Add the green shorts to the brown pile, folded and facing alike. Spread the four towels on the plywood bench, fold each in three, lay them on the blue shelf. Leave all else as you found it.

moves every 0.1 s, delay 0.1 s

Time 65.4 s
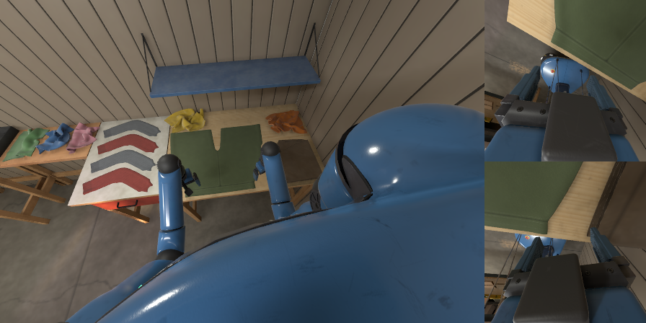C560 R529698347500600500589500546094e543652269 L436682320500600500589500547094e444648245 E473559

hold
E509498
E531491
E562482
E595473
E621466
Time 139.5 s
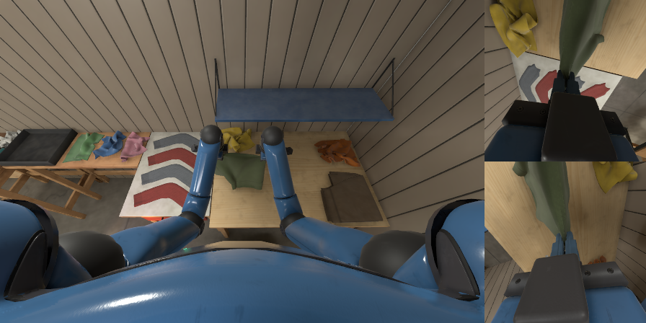C558 R524663358498596528505472596007e545647276 L472663361501596529495529404008e454646276 E500558

R482486484506507505500 L487486499507508500500
R481489483505508505500 L486489498506509500500
R481492482504509506500 L485491498506509500500
R480493482503509506500 L486493499506509500500
R480493482503509506500 L486494500506509500500
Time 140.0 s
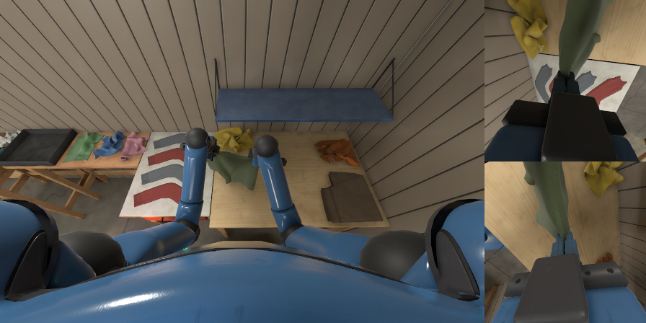C558 R514657349494593537523465591007e544649268 L465657360507592540480540411008e451648271 E500558

R480494483503509507500 L485495499505510500500
R479496482503509507500 L485496499505510500500
R479496482503509506500 L485496499505510500500
R480496482503508506500 L485496499505510500500
R480496482503508507500 L485495499505509500500
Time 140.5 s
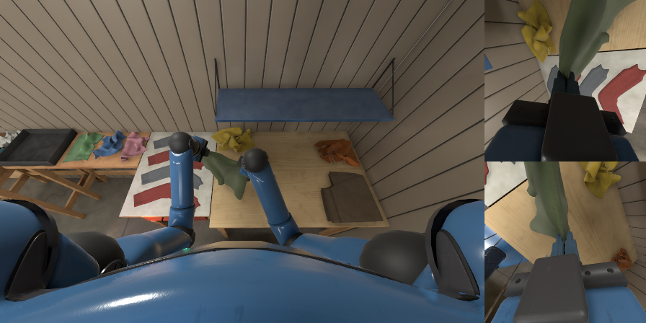C558 R502655339490589544542464583007e544651261 L456655360516587546464548420008e447650267 E500558

R480496482502509507500 L485496499505509500500
R480496482502509506500 L485496499505510500500
R481496483503509506500 L486496499505510500500
R484496486502507505500 L488496499504508500500
R489497490501505504500 L491497499503505500500
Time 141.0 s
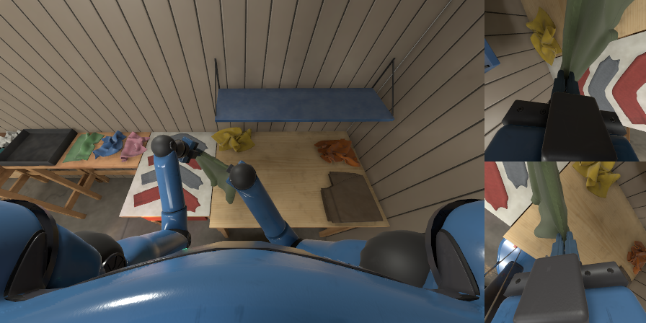C558 R492653330488586550558466574007e544651256 L449653359525583550451555432007e444650265 E500558

R495499495
R500500498
hold
hold
hold
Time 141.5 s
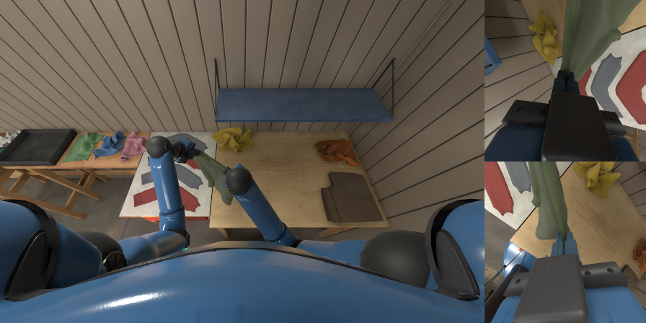C558 R490653329487586550561467572007e544651256 L448653359526583550450556434007e443650264 E500558

hold
hold
hold
hold
hold
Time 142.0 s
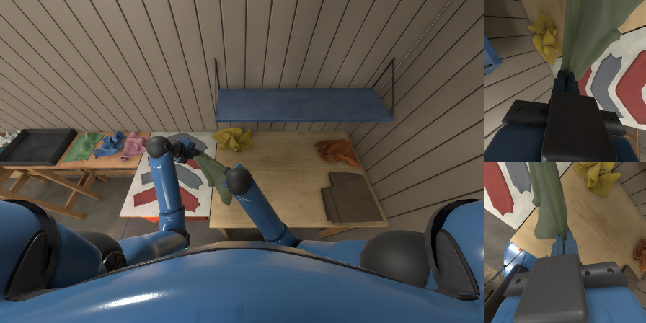C558 R490653329487586550561467572007e544651256 L448653359526583550450556434007e443650265 E500558

hold
hold
hold
hold
hold
